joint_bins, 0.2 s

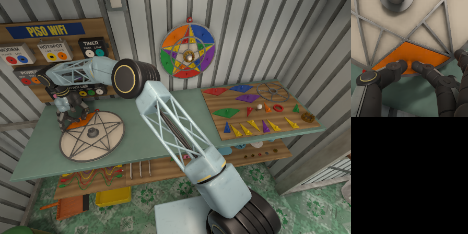R joints -26 62 39 55 -35 73 -56, 710 600 34, -1 0 -100, -42 91 0, 6, tips 0 -16 175, 30 94 176, 0 14 178, -30 94 176. Torso joints 334. Base. Camera 17 189 723, 65 -13 -75, -19 -98 0

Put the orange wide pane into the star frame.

128 128 128 128 128 128 128 14 128 122 130 128 128 128 128 135 130 128 128 128 128 128 128 128
